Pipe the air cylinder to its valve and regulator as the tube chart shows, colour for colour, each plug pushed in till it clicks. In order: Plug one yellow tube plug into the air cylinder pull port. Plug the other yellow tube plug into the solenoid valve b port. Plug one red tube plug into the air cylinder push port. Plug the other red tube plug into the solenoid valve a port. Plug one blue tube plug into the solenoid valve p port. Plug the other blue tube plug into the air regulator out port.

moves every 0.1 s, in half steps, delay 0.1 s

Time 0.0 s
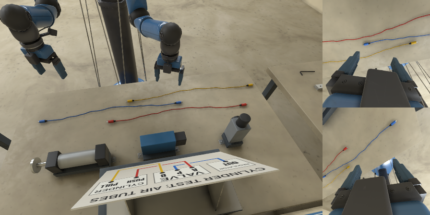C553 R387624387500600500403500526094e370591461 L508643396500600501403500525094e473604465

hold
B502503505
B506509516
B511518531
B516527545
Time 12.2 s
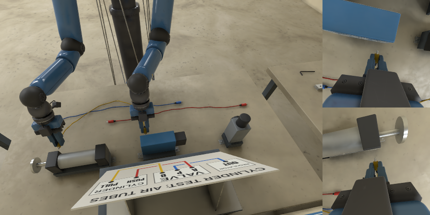C553 R392671331505595470401500483012e397619428 L481670346505595470401500483013e497616442

hold
hold
hold
R500498489 L509500489
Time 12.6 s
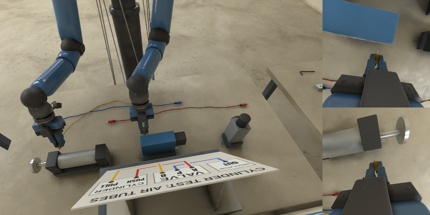C553 R392671331505595470401500483012e397619428 L480671346505595470401500483013e497616442

R499498476499500499500 L513500476
R499498476 L510500476
R502498482 L506500483
R503498486 L503498486
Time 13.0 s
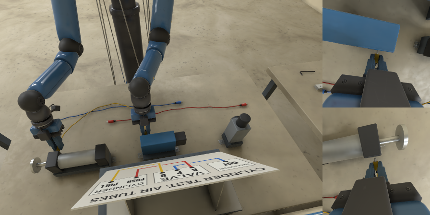C553 R392671326506595469401500483012e397618424 L482671342505595470401500483013e497615438

R503498486 L503496486
R502498484 L506498483
R502498479 L506498478
R503498472 L505498473
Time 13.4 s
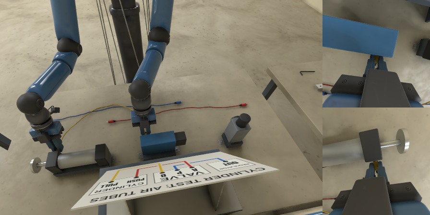C553 R392671324506595470401501483012e397616421 L483671340505595471401500483013e497613435

R505498470 L506498469
hold
R502498484 L503498483
R502498490 L502498490
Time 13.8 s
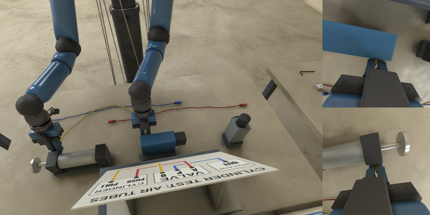C553 R393671323506596471401501483012e397614418 L483671338505596472401500483013e496611432

R500498497 L502498496
R499498501 L501498501
R500498503 L501498504
R500498503
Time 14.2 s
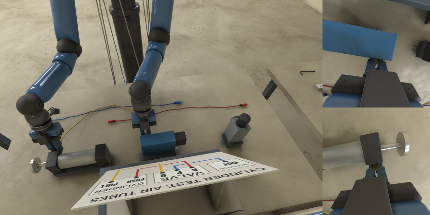C553 R393671323506595470401500483012e397616420 L483671338505595470401500483013e497612434

hold
hold
R500498503500500500515 L503498503500500500515
hold
L501498504
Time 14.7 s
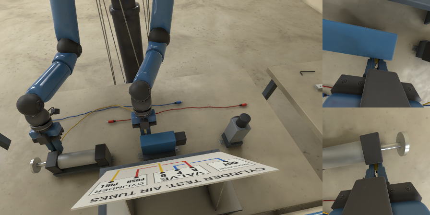C553 R393671323506595469401500483012e397616421 L483671338505595470401499483013e497613435

hold
hold
hold
R500490508 L503490509
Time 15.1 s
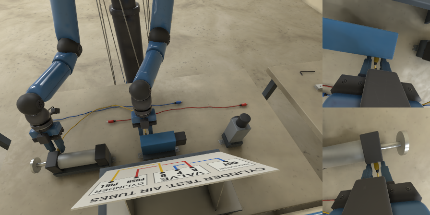C553 R393671323506595469401500483027e397616421 L483671339505595470401500483028e497613435

R501474521 L509472521
R506464533500506500500 L526462536500494500500
R513462540500520500500 L544464543500482500500
R522468543500530500514 L561472547500472500514
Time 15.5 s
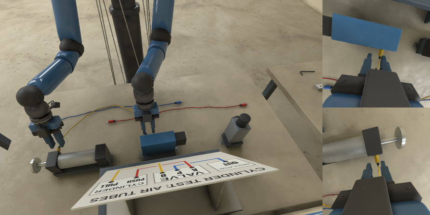C553 R393665328504595469401500487027e397618425 L487665345506595470402500479028e498616440

R527476540500534500500 L572478547501466499500
R529484539501536501500 L584484547501464499500
R533490538501534501500 L592490545500466500500
R536494538500532500500 L597494543500468500500
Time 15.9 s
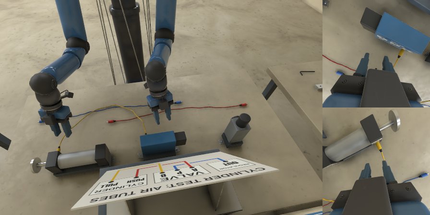C553 R399660338496595469401500513041e401621433 L504660355513595472410500456042e503620448

R536496538500532500500 L599496543501468499500
R536498535500532500500 L599498543501470499500
R536502532501530499500 L601502542501472499500
R536504532501528499500 L601504539500472500500
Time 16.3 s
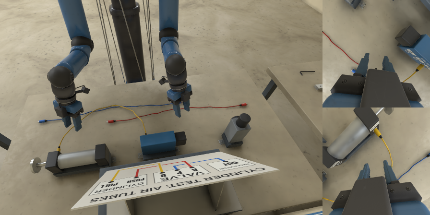C553 R407660346488595471407500537041e404623439 L526660365519595476423500436042e508623456

R536506532500528500500 L601506539500472500500
R537508531500528500500 L600506538501474499500
R536508529500528500500 L601508536501474499500
R538510528500528500500 L601512536499472499500
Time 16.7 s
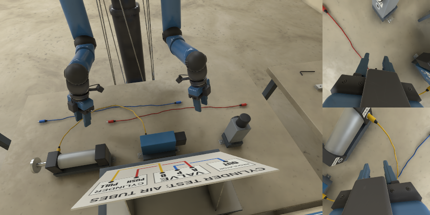C553 R415661353482595474418500557041e406624443 L548661373524595481438500422042e513624459

R538512528501528499500 L601512536499472499500
R535514528500528500500 L600514535501472499500
R536516526500530500500 L600514532501472499500
R536518526501532499500 L598516533500470500500
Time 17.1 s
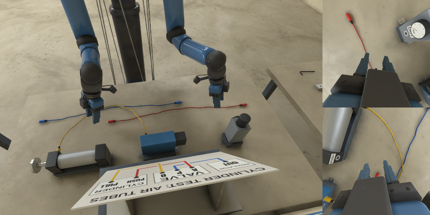C553 R423664359477595479432500573041e408624444 L570664381527595487456500410042e518623460

R538520525501534499500 L600520535500468500500
R535522525500534500500 L597522532500466497500
R532522522500534500500 L590522528500466497500
R529524519500536500500 L579522524500466500500
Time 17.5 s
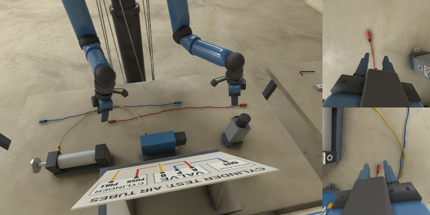C553 R432669365472595486456500590041e412624443 L594670389530595495483500401042e528620456

R525524515500536500500 L567524521500466500500
R520522512501532499500 L551522515501468499500
R513520507500528497500 L532518508500474497500
R507516504499520499500 L518514505499482499500
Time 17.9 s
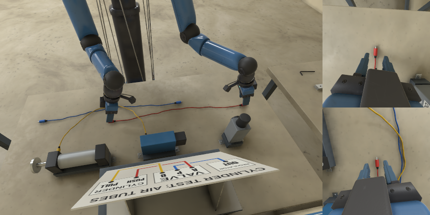C553 R436674367470595493478500597041e414623441 L606674393530595502505500400042e534617452

R503514503500512500500 L508512503500488500500
R501510501 L504510502
hold
hold
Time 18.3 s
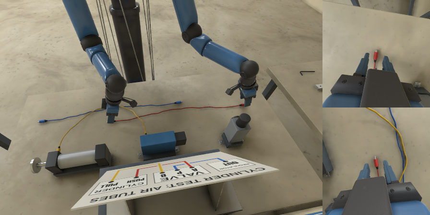C553 R437677368469595496486500599041e415622439 L608677393531595504512500401042e536616450

hold
hold
hold
L499498501
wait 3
R499516499500502500485 L499514501500496500485
R499530499 L497530500500492500500
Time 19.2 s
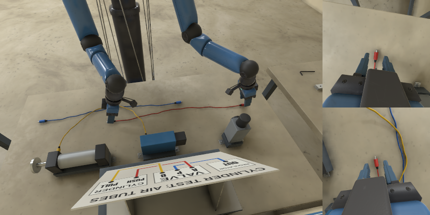C553 R437677368469595496486500599041e415622439 L607677394531595504512500401042e536616451

R499530499 L499530499
R500524500 L500522500
R500516500 L500516500
R499508501 L500508500
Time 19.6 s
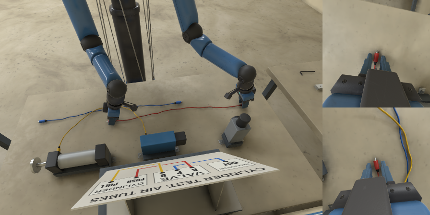C553 R437683367469595496486500599026e415622439 L607683393530595505516500401027e536615450

L500502500
hold
R500500500500502500473 L499500501500500500473
hold
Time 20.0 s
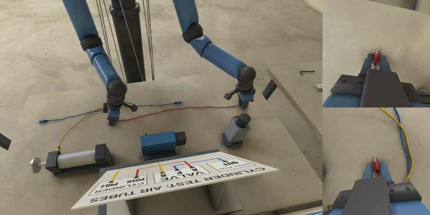C553 R437684368469595496487500599019e415622439 L607684393530595505516500401027e537615449

L500500500
hold
hold
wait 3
R499484493 L493476493
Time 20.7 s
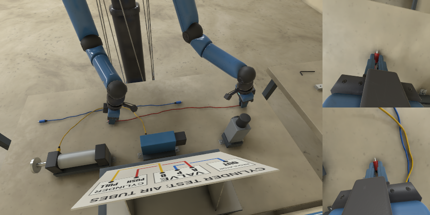C553 R437684368469595496487500599012e415622439 L607684393530595505516500401013e537615449

R495466483500498500500 L485450484500502500500
R491450476500488500500 L472428477500510500500
R488442470500478500500 L460414469500520500500
R487438469500472500500 L448410466500528500500
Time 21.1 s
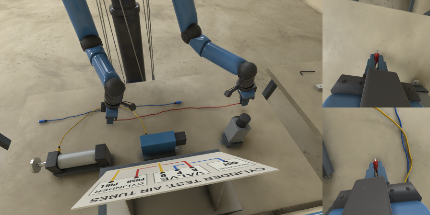C553 R436676363470595494481500598012e415622437 L603672389531595503510500401013e533616450

R488442470500466500500 L439416465500532500500
R489448471500464500500 L429426466501536501500
R489454471499464501500 L420436466501536501500
R491460476499464501500 L413446464500536500500
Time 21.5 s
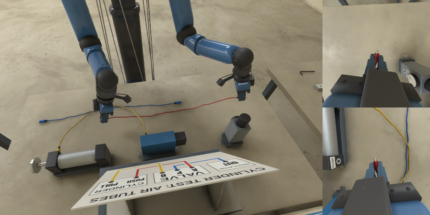C553 R433665357472595488460500591012e415621435 L591656382531595496488500401013e529618450

R491466479500462500500 L406456465500536500500
R491474479500462500500 L402466467501538501500
R492480480500464500500 L397476468501538501500
R495484483500464500500 L396486469500536500500
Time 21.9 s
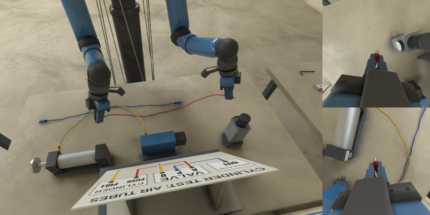C553 R431657352477595480435500576012e414621435 L571646375529595488462500408013e522619450

R496490484500464500500 L396494469500536500500
R498496486500462500500 L396502469500536503500
R499502484500462500500 L397508471500536503500
R500506486500464500500 L400516471500536500500
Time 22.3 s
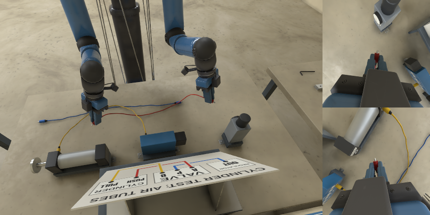C553 R430655348483595474416500555012e412621435 L548644368524595481438500422013e515620450

R502510487500464500500 L403524471500536500500
R503516486500462500500 L407530472499536501500
R506520486499462499500 L413536473499536501500
R509522486499464499500 L421542473500536500500
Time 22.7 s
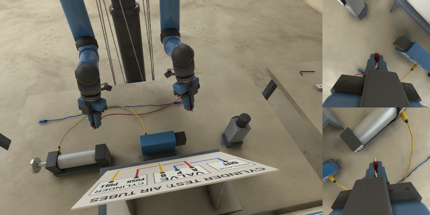C553 R431658345491595471404500529012e411622435 L526649361518595475419500442013e509621451

R510526485500464500500 L429546471500536500500
R512530483500462500500 L437550472499536501500
R513532485499464501500 L447552473499536501500
R514530486499470501500 L462548478499530501500
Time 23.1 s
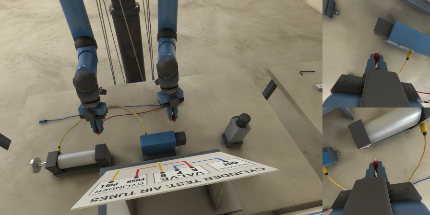C553 R433664342500595469400500500012e410622435 L510660355511595471406501466013e506621450

R513526488499478499500 L475540482499520501500
R510520490 L486532486500510500500
R507516493500496500500 L493524490500504500500
R506508497 L496512496
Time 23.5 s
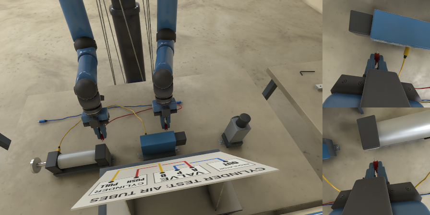C553 R436670339505595469401500483012e410621433 L503669351506595470402500482013e505620448

hold
hold
L501500501
R499500499 L501500499
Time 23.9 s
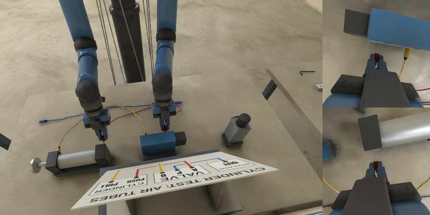C553 R436671338505595469402500483012e410621433 L503671350505595469401500483013e505620448

R499500487 L504500490
R499498476 L509500480
R499498476 L508500479
R500500483 L503500483
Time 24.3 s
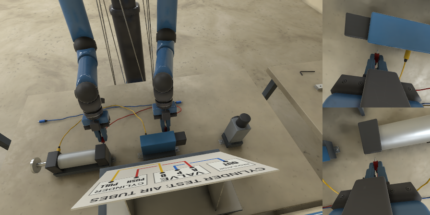C553 R436671336505595469402500483012e411620430 L504671348505595469401500483013e505619446

R503498486 L503498486
R503498486 L503496486
R503498483 L503498483
R503498477 L505498479
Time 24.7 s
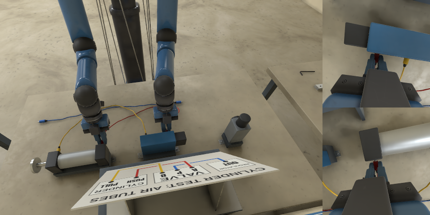C553 R437671332505595470402500483012e411618427 L505671345505595470401500483013e505617442

R503498472 L505498473
R504498469 L506498469
hold
R502498482 L503498483
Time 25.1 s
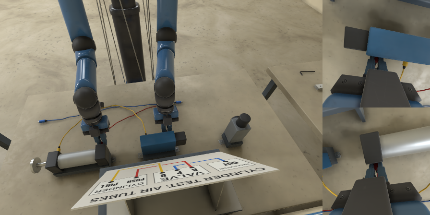C553 R437671331505596471402500483012e412616423 L505671343505596471401500483013e505615439

R500498489 L502498490
R502498496 L502498496
R500498500 L501498501
R500498503 L500498503
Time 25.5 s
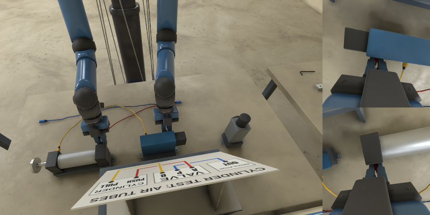C553 R437671331505595471402500483012e412617424 L505671343505595471401500483013e505616440

L500498503
hold
R499498501
hold
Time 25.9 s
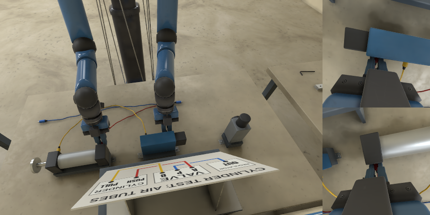C553 R437671331505595470402500483012e412618425 L505671343505595469401500483013e505617441

R500498503500502500515 L501498504500500500515
hold
R500498503500500500500
hold
L499498501
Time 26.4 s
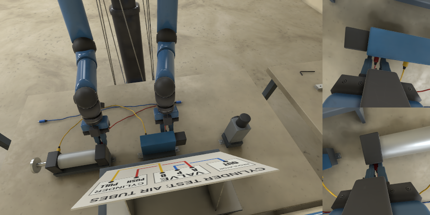C553 R437671331505595470401500483013e412618425 L505671343505595470401500483028e505617441

hold
R497498503 L499498501
R491482514 L500482514
R484466527500502500500 L499466531500498500500
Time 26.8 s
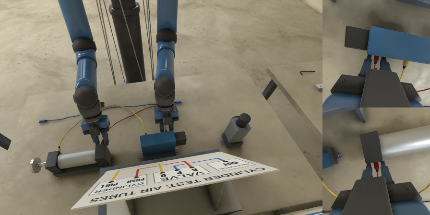C553 R437671331505595470401500483027e412618426 L505671343505595469401500483028e505617441

R471462536500512500500 L500462541500486500500
R459466539500524500514 L503466547500474500514
R450474537500532500500 L506474547500468500500
R444480534500536500500 L507480545500466500500
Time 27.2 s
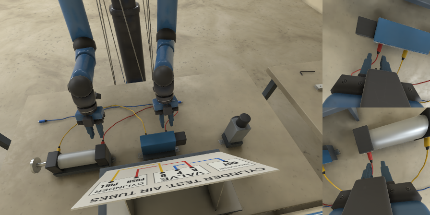C553 R431663338503595469400500492027e409621432 L505663352508595470404500473028e505620448

R438486534500536500500 L510486543501466499500
R433492534501534501500 L513492546503464500500
R427496534501534501500 L513494548501464501500
R424496534500536500500 L514498550500466500500
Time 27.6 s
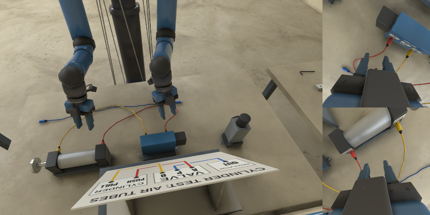C553 R417660346494595470402500519041e405623440 L507660362516595474414500448042e505622455

R420500535500536500500 L516502548500466500500
R419504533501536501500 L516504548500464500500
R416508531501536501500 L516508548501464499500
R416510531500534500500 L517510547501466499500
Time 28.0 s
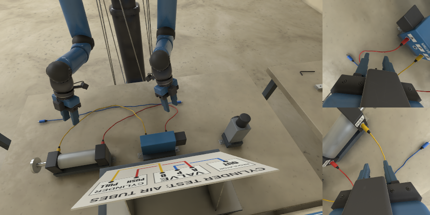C553 R399660353486595473411500545041e402625446 L511660373522595478431499427042e505624463

R417514529500534500500 L519512546500466500500
R419516528501536501500 L517516544500464500500
R420516526500536503500 L517518541500464500500
R424518525500536503500 L517518539501466501500
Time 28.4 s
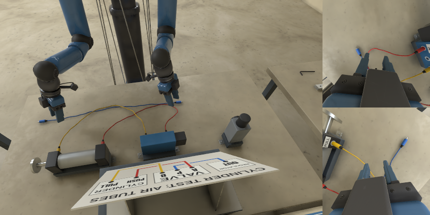C553 R381663360480595478426500568041e400626450 L514663383527595485454500411042e506626469

R429520524500534500500 L516520537501466501500
R432520521500534500500 L516522534500464500500
R437522518501536501500 L513524531501464499500
R446524516501536501500 L512524527501466499500
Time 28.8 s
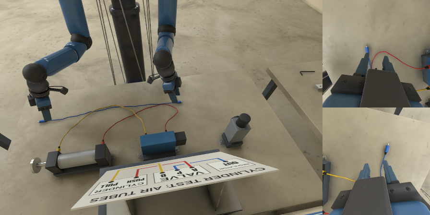C553 R364668365475595484447500585041e398626451 L518667391530595493479499402042e506626474

R454524513499534501500 L511524520500466500500
R463524510499534501500 L508524517500466500500
R476520507500530500500 L507520513500470500500
R484516504500524500500 L504516507500476500500
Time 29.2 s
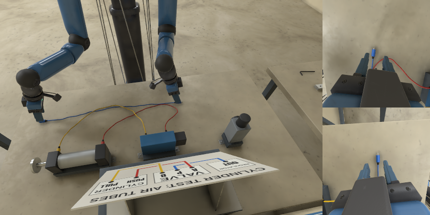C553 R354673368471595491472500596041e396625449 L520673396531595502506500400042e506626475

R490514501500514500500 L503514503500486500500
R496512501500506500500 L501514501500492500500
R499506501
hold
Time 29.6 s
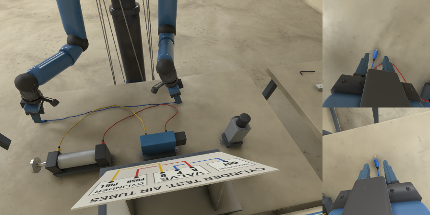C553 R351676368470595495484500599041e395625447 L521677397531595506519500402042e507626474

hold
L500500503
R500502500500502500485 L500502503500502500485
R500516500 L501514504500512500500
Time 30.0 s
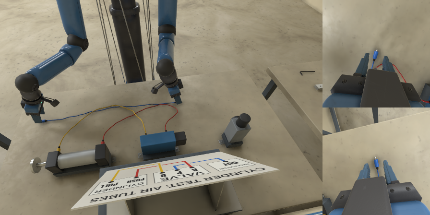C553 R351677368470595495484500599041e395625447 L521677397531595506519500402042e507626474

R501528499 L503528506500520500500
R503528500 L504530504500514500500
R501522501 L501524501
R500516500 L500516500
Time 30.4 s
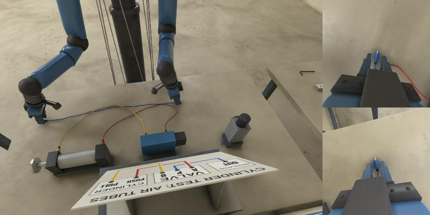C553 R352682368470595495485500599026e395625447 L522682398531595503509500400027e507627477

R500510500 L500508500
L500504500
hold
hold
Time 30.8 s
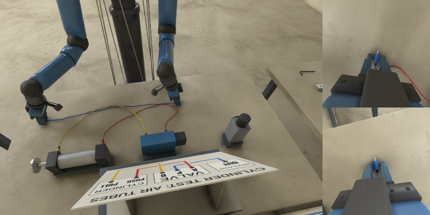C553 R352684368470595495485500599026e395625447 L522684398531595503509500400027e507627477

R500498500501500501473 L500498500499500501473
hold
R500500500 L500500500
hold
hold
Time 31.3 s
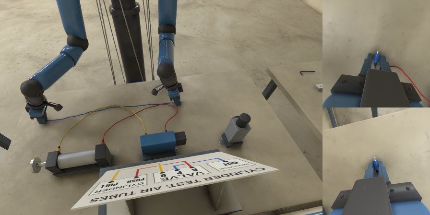C553 R352684368469595496485499599013e395625447 L522684398530595502509500400026e507627477

hold
hold
hold
R520488498500498500500 L510482496500502500500
R544474497500494500500 L521464493500504500500
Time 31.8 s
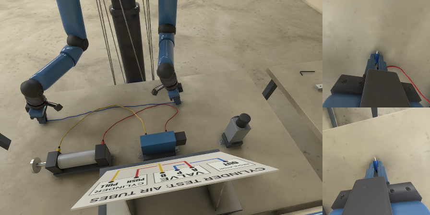C553 R352684368469595496485500599012e395625447 L522684398530595502509500400012e507627477

R565466496500484500500 L531456489500516500500
R582464493500472500500 L540454487501528499500
R594464494500466500500 L544456485501532499500
R598466492499466499500 L546460484500532500500
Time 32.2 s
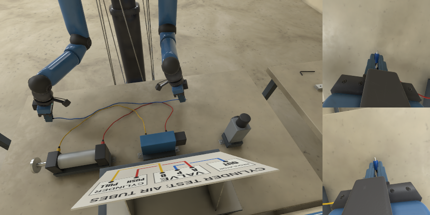C553 R368676367470595491469500595012e399626452 L529674395530595498494500400012e507626476

R599470491500466497500 L546466481499530499500
R601474490501468499500 L546470481500530497500
R604478490501470499500 L546474481501528499500
R605480488500470500500 L546476478500528500500
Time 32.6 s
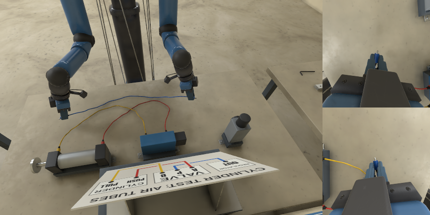C553 R387671366473595484449500586012e401626454 L538668392530595492473500404012e508626475

R605480488500470500500 L546480478499528499500
R605482488500470497500 L546482481499526499500
R604484487500470497500 L544486480500526500500
R605486485501472499500 L544488477500526500500
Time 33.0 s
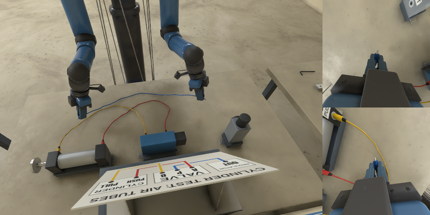C553 R410666363477595479431500572012e404626452 L548663388527595486454500411012e510626471

R608488486500472500500 L543490476500526500500
R606490487499472499500 L543492476500526500500
R605492485500470497500 L543496476499528499500
R606494484501470499500 L542498477499528499500
